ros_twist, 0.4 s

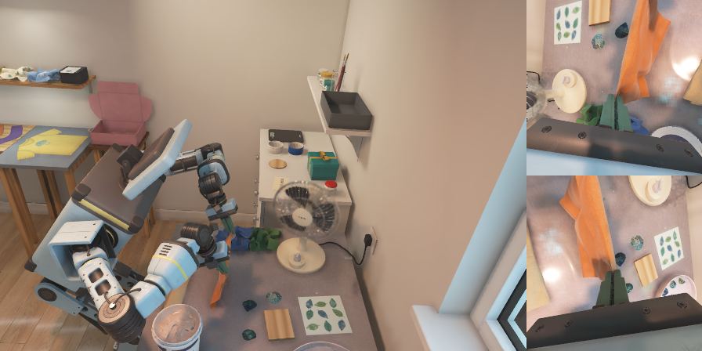R 521 -211 175, 41 19 -89, 91 0 41, 3. L 525 -17 187, 41 -19 -89, -91 1 -42, 2. Base. Camera 631 -1145 1129, 0 86 -52, 100 3 6

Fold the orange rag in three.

right_twist: {linear: {x: 0.018, y: 0.026, z: 0.079}, angular: {x: -0.01, y: 0.06, z: 0.00}}
right_gripper: {position: 0.003}
left_twist: {linear: {x: 0.016, y: 0.025, z: 0.083}, angular: {x: 0.02, y: 0.06, z: 0.00}}
left_gripper: {position: 0.003}
cmd_vel: {linear: {x: 0.000, y: 0.000}, angular: {z: 0.000}}
